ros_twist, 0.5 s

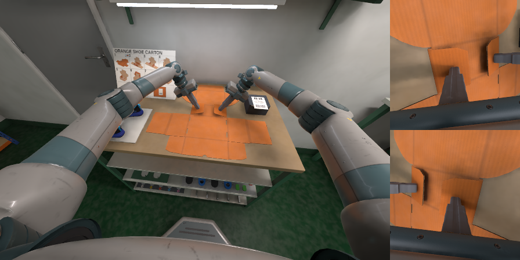R 781 -90 30, 1 50 -87, -2 -87 -50, 0. L 784 56 29, -1 -50 -87, -2 -87 50, 0. Base. Head 6 49. Camera 135 7 553, 65 7 -75, 10 -100 0

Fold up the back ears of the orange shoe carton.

right_twist: {linear: {x: -0.010, y: 0.007, z: 0.097}, angular: {x: -0.02, y: 0.00, z: 0.00}}
right_gripper: {position: 0.000}
left_twist: {linear: {x: -0.010, y: -0.007, z: 0.098}, angular: {x: 0.03, y: 0.01, z: 0.00}}
left_gripper: {position: 0.001}
cmd_vel: {linear: {x: 0.000, y: 0.000}, angular: {z: 0.000}}
head: {pan: 0.00, tilt: 0.00}
